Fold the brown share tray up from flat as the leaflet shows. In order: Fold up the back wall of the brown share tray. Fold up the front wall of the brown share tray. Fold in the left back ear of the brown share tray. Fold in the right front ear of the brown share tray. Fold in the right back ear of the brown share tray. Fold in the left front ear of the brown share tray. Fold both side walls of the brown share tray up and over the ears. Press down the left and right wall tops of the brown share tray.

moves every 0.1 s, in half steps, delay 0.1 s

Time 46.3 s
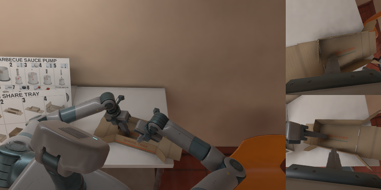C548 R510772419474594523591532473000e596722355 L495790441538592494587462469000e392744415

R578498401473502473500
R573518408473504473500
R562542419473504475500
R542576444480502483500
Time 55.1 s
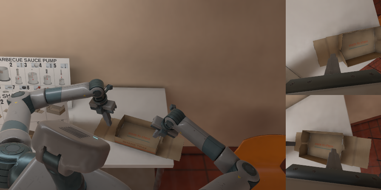C548 R532773428478594527591530471000e605716348 L468778447517598494593482466000e375717427

R619524456473498470500 L440518528508502526500
R617540457473498470500 L441518529507502528500
R613546459473498470500 L443520527507502528500
R604548460471500469500 L447518525507502528500
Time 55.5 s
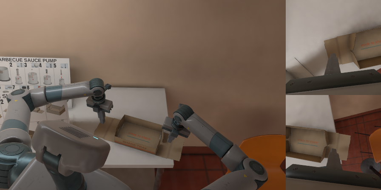C548 R551775421493599511595510469000e608710347 L457781453502600498594497465000e375715428

R592542466473500470500 L452516522507502525500
R570532472479498475500 L463512517506502519500
R549522481486498482500 L473508513505502514500
R527512487
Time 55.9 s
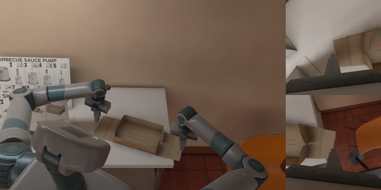C548 R568783416510599495595489470000e608709348 L449784457487599501593512464000e377714429

L493500500
hold
hold
hold
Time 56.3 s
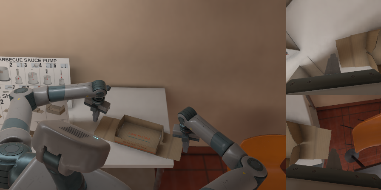C548 R571785414514599492594484471000e608709348 L447784458484599503592516464000e377714429

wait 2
R503498512500496500500 L497498490500494500500
R507500525500490500500 L494502485500490500500
R504516525 L496518485500490500500
R498536516 L500534490
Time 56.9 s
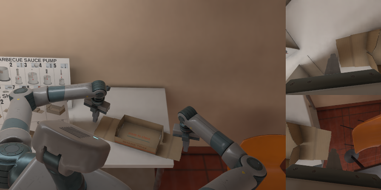C548 R572785416514599493595484473000e607709349 L447785457484599502593516466000e377714429

R495546504 L505538494
R494542501e487518508 L506530495
R489526502e489506512 L510516493
R485512504e488504513 L515504494
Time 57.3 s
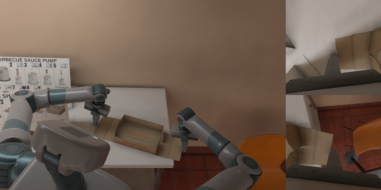C548 R571791418514599493596484475000e605712351 L447790456484599502594516468000e377717428

R486502502
hold
L508500496
hold
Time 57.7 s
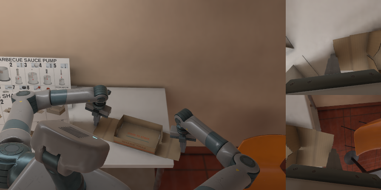C548 R570793419515599493595484475000e604712352 L448791456483599502594517469000e379717428

hold
R496490499 L508492496
R496480499 L508484496
R493468500505498504500 L508472496500502493500
R490460500510498507500 L508460496504502488500
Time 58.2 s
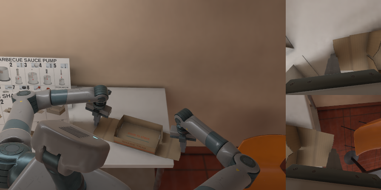C548 R570792419515599493595484475000e604711352 L449790455483599502594517469000e379717428

R484454501517500510500 L510452493510500480500
R480448503523502512500 L514448491513498475500
R476444505531504515500 L520444490517496470500
R471442509534504518500 L527442490518498466500
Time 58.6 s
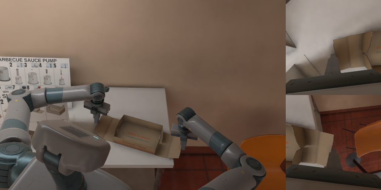C548 R568785419511599501596490474000e608709348 L450783455492599507595510470000e373715427

R466440509537502525500 L533442489516498462500
R459438512536498529500 L540442487512502457500
R450440513533498532500 L549446484511502456500
R442442514533496532500 L556450482511504456500
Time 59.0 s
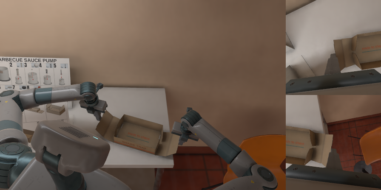C548 R563775421499598521596507472000e614708338 L455774453512598516595493471000e364713423

R437450518531496533500 L561456481508504456500
R442462514528496533500 L557468483504504458500
R478484503519496534500 L522490491497504460500
R516510492513496532500 L486512502493504465500
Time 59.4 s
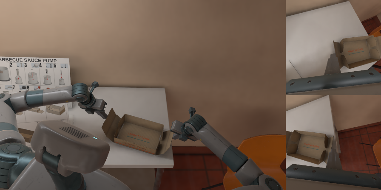C548 R553767424480590538593530477000e617710330 L465767451537591520590470468000e357714419

R522536491508496523500 L478538503495504476500e445504460
R504550495e499522477 L494548498
R481534506 L518534493
R472510511500500500532 L530508493500500497532
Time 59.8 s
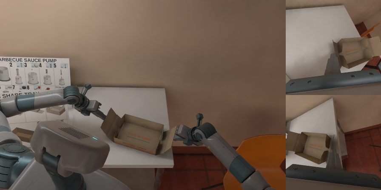C548 R554771423467584543588544481000e619713321 L463771451551584517584456467000e348716412

R462494514500500500500 L539496491
R458494513500500500540 L544496488500500500540
R454504511500500500538 L544504485500500500534
R460514510500500500530 L540512487500500500524
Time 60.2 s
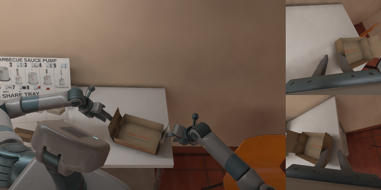C548 R549772426466584543588545481040e617715325 L469772450552584516583455467046e353718414

R464520508 L534520491
R472522507 L528524489
R480518503 L518520493
hold
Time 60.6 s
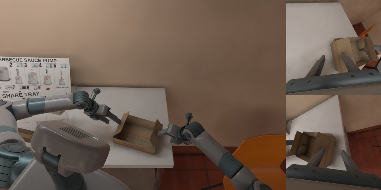C548 R543775428466584543587545481070e614718329 L476775448552584516583454467070e358722416

hold
hold
L498502499
hold
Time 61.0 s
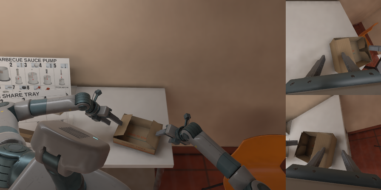C548 R541776428466584543587545481070e613719330 L477776448553584516583454468070e359723416

R492502497 L502502494
R478500496 L512500487
R467500498498500499473 L521498481500500503473
R462496501 L527496480
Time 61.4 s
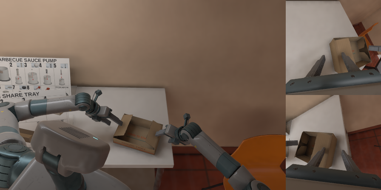C548 R540776428466584543587545481070e613719330 L477776447552584516583454468070e360724416

R472500501501500498466 L521498485500500503460
R483504500 L512506491499500502478
R497510498
R498510496498500499491 L498510496499500502490
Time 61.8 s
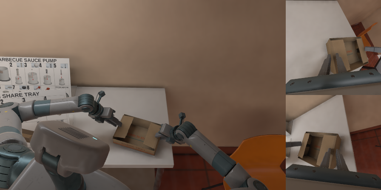C548 R535775429466584544587545481021e611721333 L482775445552584516583455468022e363725417

hold
hold
R494502498 L502502497
R489498502497500498515 L508498496502500504515
